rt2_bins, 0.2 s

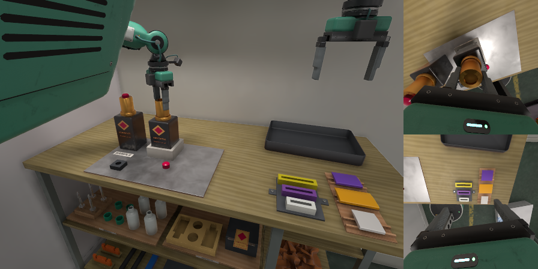R 462 -518 1141, 0 0 -100, 0 -100 0, 110. L 619 -9 1004, -1 0 -100, -70 -71 0, 48. Base. Camera -83 -240 1223, 90 11 -42, 12 -99 -1

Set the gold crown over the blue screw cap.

0 128 128 128 128 128 128 0 127 128 128 128 128 128 108 128 128 128
